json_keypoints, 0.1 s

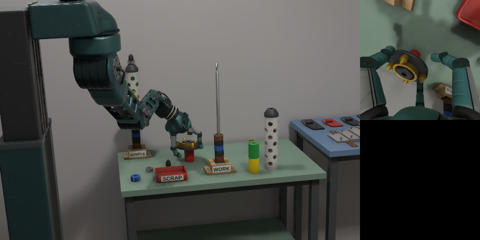R 364 560 61, 18 25 -95, -98 15 -15, 94, tips 0 -67 152, 31 18 151, -55 32 152. Base. Camera 130 -1428 721, 11 96 -26, 99 -12 -4
{"arm": {"points": [342.0, 531.1, 175.6, 419.6, 552.2, 70.0, 308.3, 568.8, 52.8], "thumb": [0.0, -67.0, 152.3], "index": [30.7, 17.7, 150.8], "middle": [-54.9, 31.7, 152.2]}, "base": [0.0, 0.0, 0.000]}

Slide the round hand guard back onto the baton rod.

{"arm": {"points": [343.0, 531.8, 208.4, 413.0, 555.2, 101.6, 316.0, 567.9, 86.7], "thumb": [0.0, -48.9, 152.9], "index": [30.4, 17.4, 150.4], "middle": [-31.8, 16.6, 150.2]}, "base": [-0.2, 0.0, 0.001]}
